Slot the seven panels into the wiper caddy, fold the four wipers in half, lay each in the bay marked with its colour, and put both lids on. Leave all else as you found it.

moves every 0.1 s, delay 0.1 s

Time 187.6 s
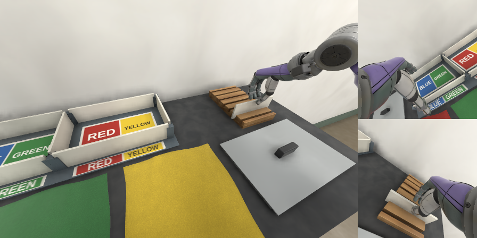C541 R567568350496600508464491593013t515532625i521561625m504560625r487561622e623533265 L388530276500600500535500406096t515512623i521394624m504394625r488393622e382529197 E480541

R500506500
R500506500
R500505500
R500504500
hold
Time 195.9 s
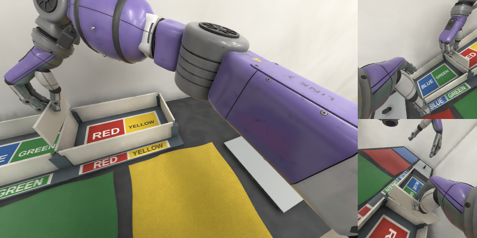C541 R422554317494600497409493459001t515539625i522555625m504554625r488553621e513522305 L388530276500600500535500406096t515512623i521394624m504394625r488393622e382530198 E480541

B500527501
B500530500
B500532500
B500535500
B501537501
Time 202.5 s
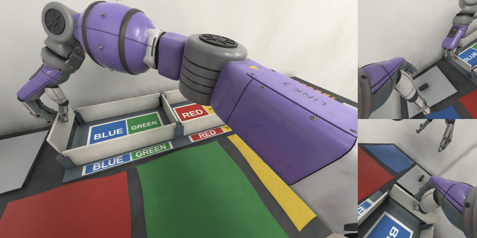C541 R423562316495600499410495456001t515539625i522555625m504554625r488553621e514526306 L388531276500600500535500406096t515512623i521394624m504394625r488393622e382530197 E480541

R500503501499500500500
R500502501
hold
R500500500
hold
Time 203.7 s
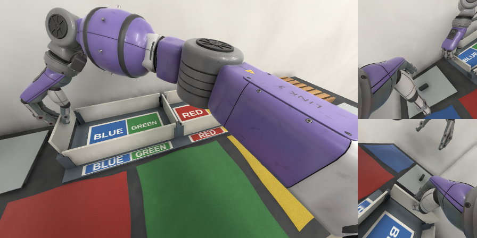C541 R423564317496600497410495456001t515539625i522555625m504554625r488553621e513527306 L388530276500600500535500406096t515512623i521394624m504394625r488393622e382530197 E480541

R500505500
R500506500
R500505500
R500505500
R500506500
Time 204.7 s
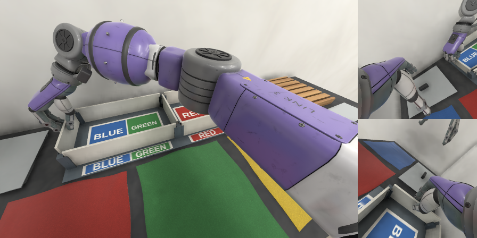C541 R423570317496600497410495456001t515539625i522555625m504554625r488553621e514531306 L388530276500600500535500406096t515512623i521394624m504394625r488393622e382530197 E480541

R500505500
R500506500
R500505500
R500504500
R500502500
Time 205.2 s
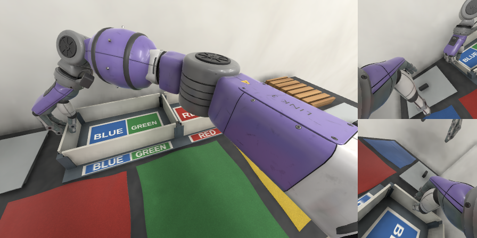C541 R423573317496600497410495456001t515539625i522555625m504554625r488553621e514532307 L388531276500600500535500406096t515512623i521394624m504394625r488393622e382530197 E480541

R500502500
hold
hold
R500500500
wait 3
Rt499517494i499488496m500497499
Rt500506498i499496499m500499500r500499500
Rt500499500i500501500m500501500r500501500
Rt500499500m500501500
Rt500499500i500502500m500502500r500502500
Rt500498500i500502500m500503500r500503500
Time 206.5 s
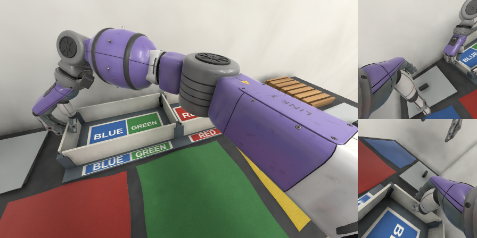C541 R423573317496600498410495456004t515537625i522557626m504556625r488554621e514532307 L388530276500600500535500406096t515512623i521394624m504394625r488393622e382530198 E480541

Rt500496500i500505500m500505500r500506500
Ri500504500
Ri500502500
Rr500502500
hold
hold
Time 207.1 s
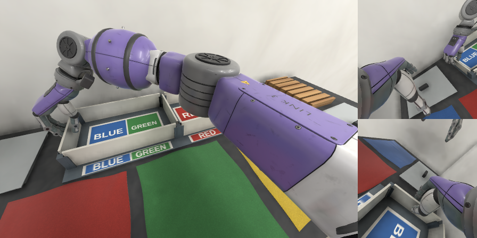C541 R423573317496600497410495456013t515533625i522561626m504561625r488561621e514532307 L388530276500600500535500406096t515512623i521394624m504394625r488393622e382530197 E480541

R500499500
R500493500
R500486500
R500481500
R501481500
R500486500
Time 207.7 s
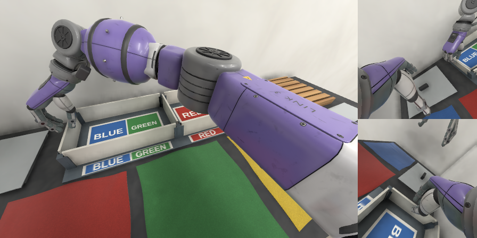C541 R423568317496600498411495456013t515533625i522561626m504561625r488561621e513530306 L388530276500600500535500406096t515512623i521394624m504394625r488393622e382530198 E480541

R500494500
hold
hold
R500499500 L500498500
R500494500e498502498 L500494499e500498503
R500486500e496501495 L501487499e501494505
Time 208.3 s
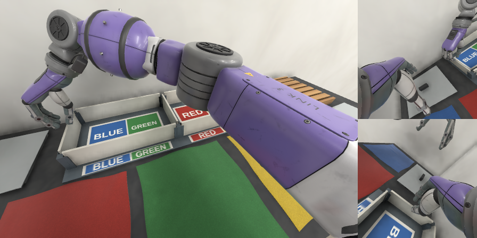C541 R423565317496600498410495456013t515533625i522561626m504561625r488561621e513528306 L388530276500600500535500406096t515512623i521394624m504394625r488393622e382530198 E480541

R500479500e494497492 L501480499e501489506
R500475500e493491491 L500475500e501486508
R500477499501500500500e494489492 L500476500e501486509
R500477500e494486492 L500476500e501485508
R500479500e495484493 L500479500e501484505
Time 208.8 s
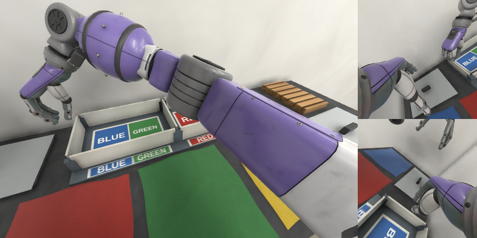C541 R422562319495600498410495456013t515533625i522561626m504561625r488561621e510533304 L388528278500600500535500406096t515512623i521394624m504394625r487393622e381531203 E480541

R500480500e495484493 L500480500e501485503
R500480500e495483493 L500480500501500500500e501485504
R500481500e495483493 L500481501e501485503
R500480500e496482493 L500480500e501483503
R500479500e495481493 L500480500e502482504
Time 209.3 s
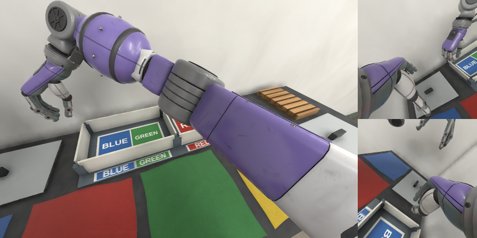C541 R422562321495600498410495456013t515533625i522561626m504561625r488561621e506535303 L387528280500600501535501406096t515512623i521394624m504394625r488393622e381534208 E480541

R500479500e495480493 L500479500e502482504
R500478500e495479493 L500478501e502481504
R499479500e495479493 L500479501e502482504
R500483500e495483493 L500483500e502485504
R500484500e495482492 L500483500e502485503
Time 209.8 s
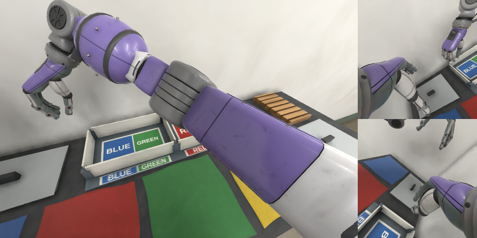C541 R421561323495600498410495456013t515533625i522561626m504561625r488561621e503536302 L386527282500600501535501406096t515512623i521394624m504394625r488393622e381535212 E480541

R500486500e495481491 L500485501e502483499
R500493501499500500500e495488493 L499492501499500500500
Re496496496
hold
R500498500
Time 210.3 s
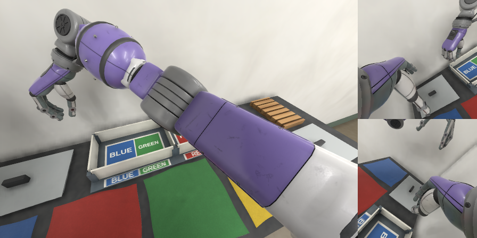C541 R420565325495600497411495456013t515533625i522561626m504561625r488561621e500538300 L385531285500600500535500406096t515512623i521394624m504394625r488393622e381538215 E480541

hold
hold
L500500500 B498499500
B488493499
B474485499
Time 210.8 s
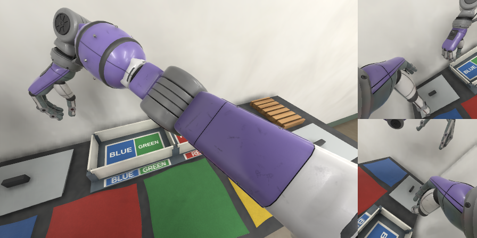C541 R420565325495600497411495456013t515533625i522561626m504561625r488561621e500538300 L385530285500600500535500406096t515512623i521394624m504394625r488393622e381538215 E480541

B461477498
B455474498
R502498498 B458476498
B468481498
B483490499
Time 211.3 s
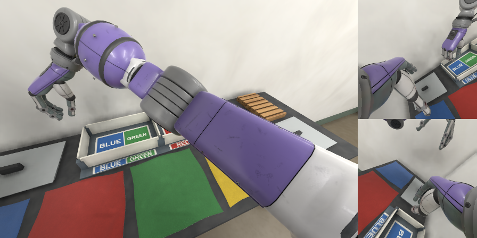C541 R420564325495600498411495456013t515533625i522561626m504561625r488561621e501538299 L385530285500600500535500406096t515512623i521394624m504394625r488393622e382538214 E480541

hold
hold
hold
hold
hold
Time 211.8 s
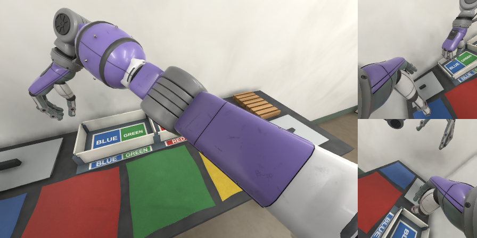C541 R420565325496600497410495456013t515533625i522561626m504561625r488561621e500538300 L385531285500600500535500406096t515512623i521394624m504394625r488393622e382538214 E480541

hold
hold
hold
hold
hold
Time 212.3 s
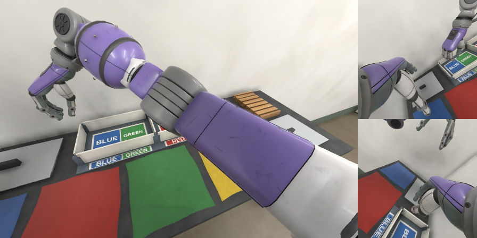C541 R420565325495600497411495456013t515533625i522561626m504561625r488561621e500538300 L385530285500600500535500406096t515512623i521394624m504394625r488393622e381538215 E480541

E512508
E537524
E564542
E578551
E569545
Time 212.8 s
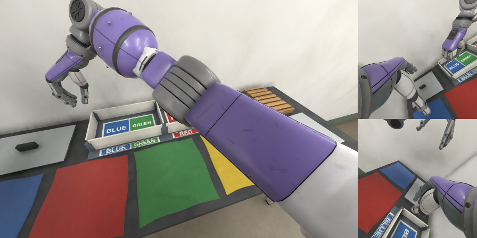C545 R431563334495600498406495466013t515533625i522561626m504561625r488561621e508536300 L392529298500600500524500403096t515512623i521394624m504394625r488393622e380537228 E486545

hold
hold
hold
hold
hold
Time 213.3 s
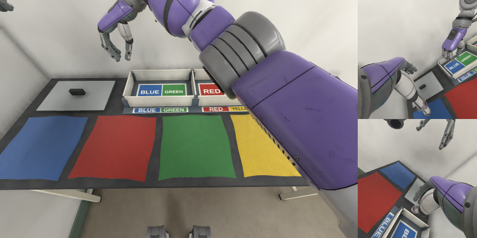C554 R458560349495600499401495489013t515533625i522561626m504561625r488561621e524533299 L411525323500600500501500400096t515512623i521394624m504394625r488393622e384533259 E500554

hold
hold
R503501499500502500500t500496500i499504500m500504500r499504501 L503503500t500495501i500505501m500505500r500505500
R507502497500504500500t500490500i499509500m500510500r499510501 L507506499t500490501i500510501m500511500r500511500e498499496
R513504495500506500500t500486500i500514500m500514500r500514500e527521506 L512509498500501500500t500489501i500512501m500512500r500512500e495497491
R517505493500509500500t500486500i500514500m500514500r500514500e535520507 L516512497t500487500i500512500m500512500r500512500e494496490
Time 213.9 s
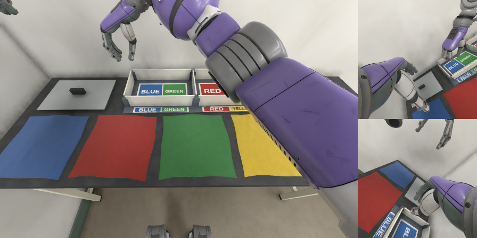C554 R459560349495600499400495492021t515529625i521565626m504565625r487566622e527536299 L413527323500600500500500400092t515507624i521400625m504399625r488399622e384534258 E500554

R521508490499511500500e542522504 L521516497500501500500t500488500i500511500m500512500r500512500e496498490
R525510488499513500500m500504500r500504500 L525520497500501500500t500488500i500511500m500512500r500512500
R528510487499515500500 L527523496500502500500t500496500i500501500m500501500r500506500
R529510487500516500500 L529524496t501484499i500508500m500503500r500505500
R529509487500516500500 L528523496500502499500t500497500i500504500m500505500r500504500
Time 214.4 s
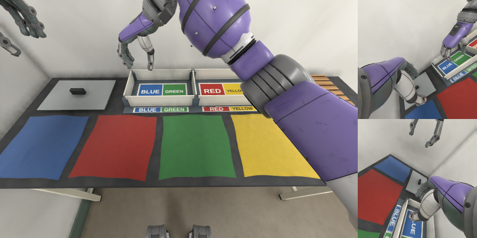C554 R472565343495600500401495516049t515515625i521579626m504579625r487579622e548549301 L425537321500600500498500400059t515489624i521416626m504415625r488417622e382534255 E500554

R529510487499516499500 L529523496t500498500i500504500m500505500r500503500
R529510487499516499500 L529523496500502500500t500497500i500504500
R529510487499515500500 L529523496t499501500i500501500m500501500
R530510486499516500500 L529524496501502500500
R530509487499516499500 L529524496i500498500m500501500
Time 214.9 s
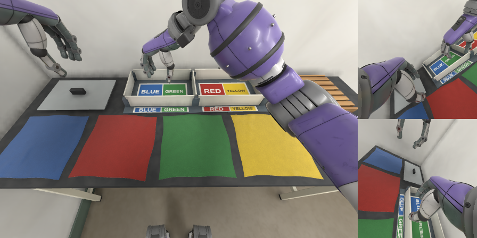C554 R486570338496600501409496540049t515515625i521579626m504579625r487579622e565559296 L438548320500600500495500400046t515482624i521423626m504420625r488421622e384539259 E500554

R529509487500515499500 L528523496
R529510487500515500500 L528523496500501500500t500501500
R529510487499516500500 L529523496500502500500
R529510487499516499500 L529523496500502500500e512511515
R529510487499516499500 L529524496500502500500
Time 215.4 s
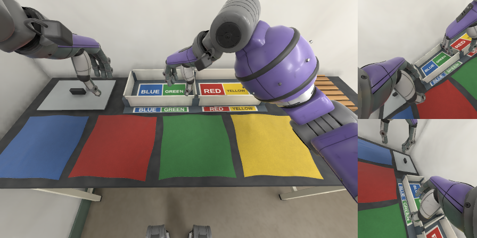C554 R503575330496600502426496567049t515515625i521579626m504579625r487579622e580566288 L455561318500600501492501400049t515485624i521421626m504421625r488421622e389545265 E500554

R529510487500515499500 L528523496500502500500
R530510487500516499500 L529523496
R529510487499516500500 L529523496500501500500
R528510488499516500500 L529523496500502499500
R528510488500515499500 L528523496
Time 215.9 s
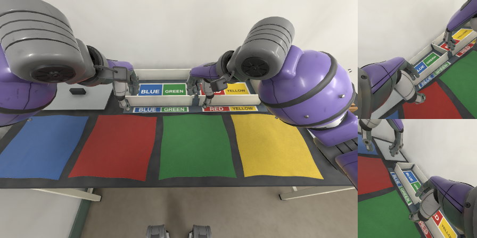C554 R518580323497600502447497585049t515515625i521579626m504579625r488579622e592569278 L470573316500600501490501401049t515485624i521421626m504421625r488421622e398553274 E500554

R530510487500516499500e522499479 L528524495501502500500
R530511486499516499500 L527525495
R527512487499514499500 L524525495
R523516488500513499500 L522528494500501500500
R519520488500511500500 L520529493
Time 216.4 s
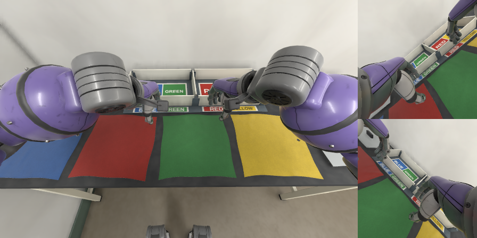C554 R532586317499600502472498596049t515515625i521579626m504579625r488579622e602570267 L483585313500600502488502401049t515485624i521421626m504421625r488421622e408562279 E500554

R516524488500509500500 L518531493500501500500
R512528488500506500500 L515532492e508516495
R507532489499503500500e505511475 L512532491e505514493
R503535489499502500500e503513476 L510532491e504515492
R501537489 L509533491
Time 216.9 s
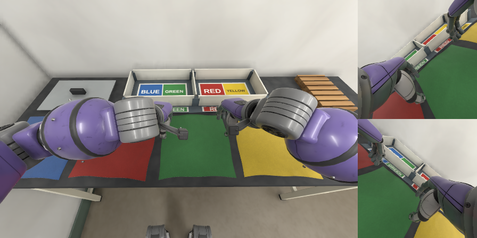C554 R539600311499600502484498599049t515515625i521579626m504579625r488579622e608573255 L491602309500600502486502401049t515485624i521421626m504421625r488421622e414571278 E500554

R500532491 L507527493
R500527493 L506523494
R500518495 L504516496
R500513496 L503512496
R500506498
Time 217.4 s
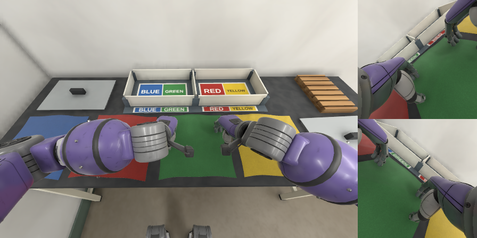C554 R539614307499600502484498599049t515515625i521579626m504579625r488579622e609577246 L494614306500600502487502401049t515485624i521421626m504421625r488421622e416578273 E500554

L501502499
hold
R500500500
hold
R500502500 L500501500
R500503500 L500503501
R500504500 L500504500
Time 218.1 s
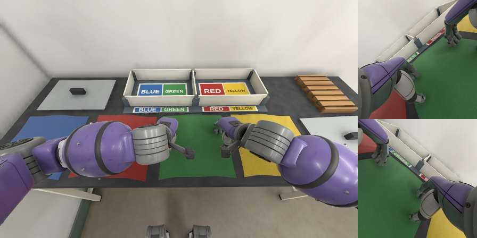C554 R539615307499600502484498599049t515515625i521579626m504579625r488579622e609578245 L495615306500600502486502401049t515485624i521421626m504421625r488421622e416578273 E500554

R500503500 L499503500
R500503500 L499503500
R500504500 L500503500
Rt500500499 L500504500
hold
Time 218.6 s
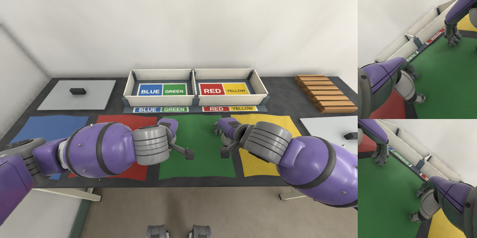C554 R539616307499600502484498599049t515515625i521579626m504579625r488579622e609578244 L495616306500600502487502401050t515485624i521421626m504421625r488421622e416579273 E500554

L500503500t501500500
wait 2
L500503500500500500500
L500503500499500500500t502500501
R500502500499500499500t500500501
R500503500498500499500 L500503501498500500500
Rt500500501
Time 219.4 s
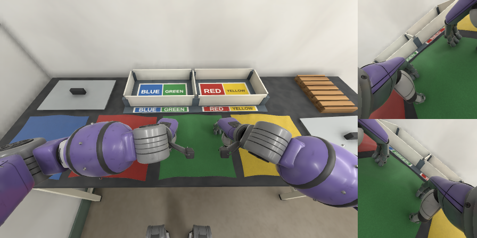C554 R539616307500600501484499599049t515515624i521579626m504579625r488579622e608578245 L495616306500600501486501401049t514485625i521421626m504421625r488421622e416579273 E500554

R500503500 L500503500t502500500
hold
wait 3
Rt500505500i500495500m500495500r500495500 Lt500495500i500505500m500505500r500505500
hold
Rt500506500i500495500m500495500r500495500 Li500506500r500505500
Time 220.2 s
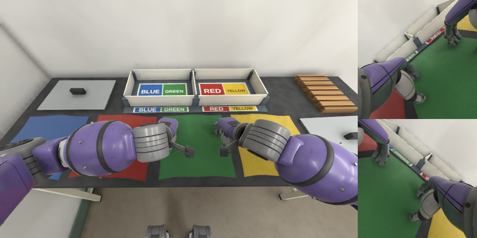C554 R539616307500600500484500599049t515515625i521579626m504579625r488579622e608578245 L495616306500600500486500401049t515485625i521422626m504421625r488421622e416579273 E500554

Ri500494500m500495500r500495500 Lt500495500m500505500r500505500
Rt500501500i500494500m500495500r500495500 Lt500495500i500501500m500505500r500505500
R500502500i500494500m500495500r500495500 Lt500494499m500505500r500505500
Rt500501499i500497499m500495500r500495500 Lt500494499m500505500r500505500
R500503499m500495500r500495500 Lt500494499m500505500r500505500
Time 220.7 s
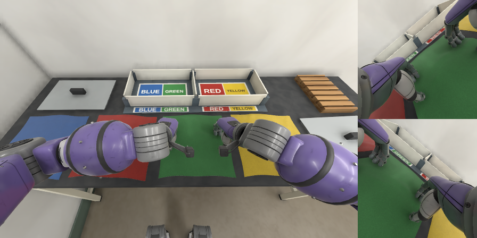C554 R539616307500600500484500599043t515515625i521575626m504570625r488570622e608578245 L495616306500600500487500401041t515482625i521422626m504430625r488430622e416579273 E500554

R501503499m500495500r500495500 Lt500496500m500505500r500505500
R501503499i500499500m500494500r500495500 Lt500496500m500505500r500505500
Rt501505500i500499500m500498499r500500499 Lm500505500r500505500
Rt501514498i500494499m500496498r500501500 Lt500496500m500506500r500505500
Rt502521496i500489498m500494498r500501500 Lt500496500m500501499r500505500
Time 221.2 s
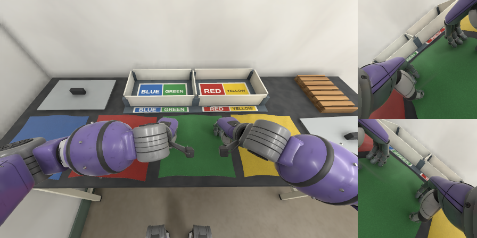C554 R539616307500600501484499599038t515516624i521573625m504566626r488563621e608578245 L495616306501600500486500401031t515475624i521423626m504435626r488438622e416579273 E500554

R500504499499500500500t502523495i500487497m500493498 L499504498t500496500r500505500
R500503500t501516496i500488498m500494499r500497500 Lt500496500r500505500
Ri500489498m500495499r500496500 Lt500496500r500505500
R500500500500500500500t498488505i500506502m500502502r500498500 L500500500500500500500t500496500r500506500
Rt498491505m500499502r500495500 Lt500495500r500506500
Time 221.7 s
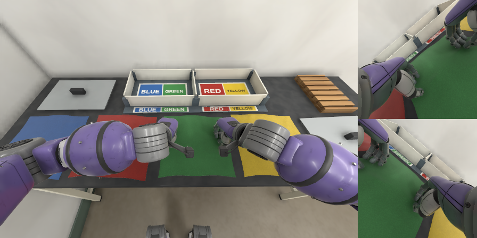C554 R539617307500600500484500599003t517541619i521561623m504557623r488562622e608578245 L495616306501600500486500401027t515470625i521422626m504436625r488446622e416579273 E500554

Rt499494504m500498502r500495500 Lt500495500r500505500
Rt500502501m500496501r500495500 Lt500495500
Rt500504500m500495500r500495500 Lt500495500
Rt500505500m500494500r500495500 Lt500494499
Rt500505500m500499499r500495500 Lt500494499
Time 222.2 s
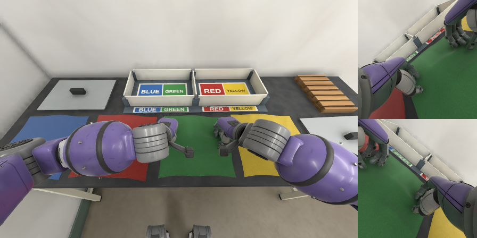C554 R539616307500600501484499599014t515534624i521570626m504556626r487555622e608578245 L495616306501600500486500401020t515464625i521423626m504436625r488453622e416579273 E500554

Rt500504500r500495500 Lt500494499
Rt500504500r500495500 Lt500496500
Rt500504500 Lt500496500
Rt500505500 Lt500496500
Rt500506500
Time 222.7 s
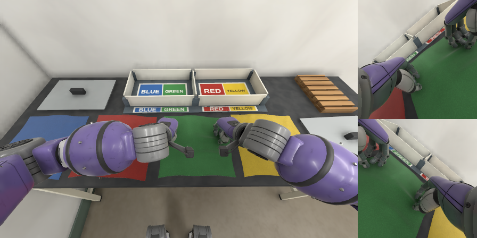C554 R539616307500600500484500599008t515540625i521571626m504555625r487548622e608578245 L495616306501600500486501401013t515457624i521423626m504436625r488453622e416579273 E500554

Rt500506499 Lt500497500
Rt500507497i500495499m500498500r500510500 L500501500t500499499i500504499r500486500
R501503501502500500500t501515494i500491498m501496499r500509500 L500502500502500500500t501491496i500509499m500503500r500483500
R501502501504500500500t502522490i500487497m501494497 L500503500503500500500t502484492i500512497m500505498
R500502500504500501500 L500503499504500499500t502484492i500511498m500505498
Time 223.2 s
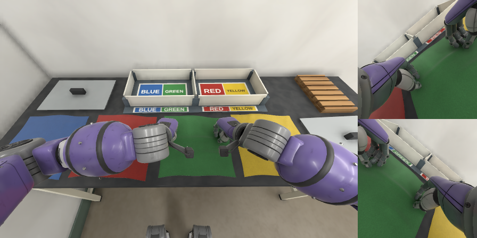C554 R539616307500600501484499599000t516545624i521566625m504554625r487554622e608578245 L495616306501600501486502401005t516452623i521427625m504437625r487442622e416579272 E500554

R500502499503500501500 L500503499503500499500t501490495
Rt501510495 Lt498515506i500497502m500498502r500503500
R500502500 Lt498512506i500501501m500501502r500506500
R500503500 L500503500i500502501m500502502r500506500
R500503500 Li500504501m500503501r500506499
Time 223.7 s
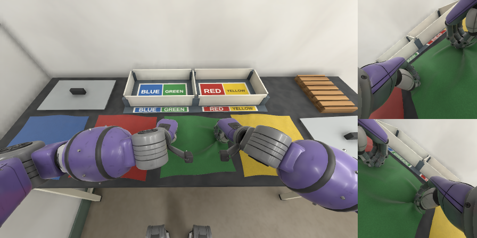C554 R539617307499600506484494599000t517554621i521563624m505552624r487556622e609578243 L495617306502600506487506401000t515451623i521432625m504440624r488439622e415580271 E500554

Li500505500m500504500r500506499
L500504499i500506500m500505500r500506500
Li500507499m500505500
L500504498i500507500m500499500r500505500
Li500507500m500499500r500505500
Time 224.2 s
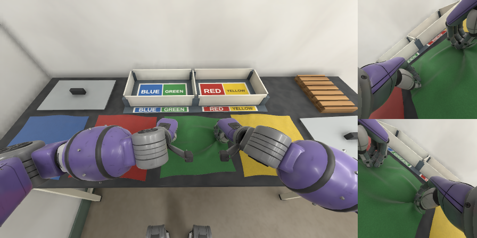C554 R539617307499600506484494599000t517554621i521563624m505551623r487556622e609578243 L495616307502600507487507401000t515452624i521437626m504443626r487447622e416580271 E500554

Li500506500
L500504498t500511501i500502499m500499500r500489500
R500501500 L500503498498500501500t500518500i500495498m500493500r499480502
R500499500 L500502498497500501500t500522500i500488497m500488500r500481500
R500496500 L500499498497501501500t500529500i500481497m500486500r501485499
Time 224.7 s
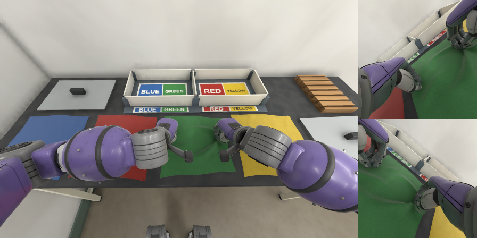C554 R539617307499600506484494599000t517554621i521563624m505551623r487556622e609578243 L495616307502600506487506401004t515458624i521439626m504440625r487442622e416580271 E500554

R500493500 L500496498497501501500t500535499i500481499m500480500r501486499
R500491500m500497499 L500494498497500501500t500536497i500484501m500482500r500482500
R500492500 L500494500498500501500t500522498i500487502m500483500r500482500
R500493500t498490504i500502501m499502502r500498500 L500496500498500501500t500504501m500491500
Rt498493504i500498501m500498502r500494500 L500498500t500494502
